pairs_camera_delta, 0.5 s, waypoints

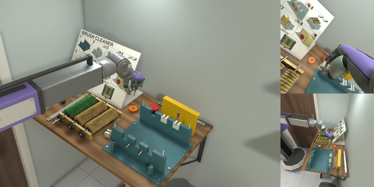R -40 -13 1337, -6 81 59, 62 -44 65, 15, tips 15 32 121, 23 62 123, 6 61 122, -8 29 64, -17 31 57. Base. Camera 955, 5 -81 -59

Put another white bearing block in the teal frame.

position x=+103 y=+50 z=-16 rotation rx=+0.0 ry=+0.0 rz=-0.8 grip=-14 thumb thumb_x=+2 thumb_y=+19 thumb_z=-8 index index_x=-1 index_y=-10 index_z=-3 middle middle_x=+0 middle_y=-10 middle_z=-4 ring ring_x=+0 ring_y=+0 ring_z=-2 little little_x=+1 little_y=+0 little_z=+1 | base forward=-1 left=+0 turn_left=+0.0
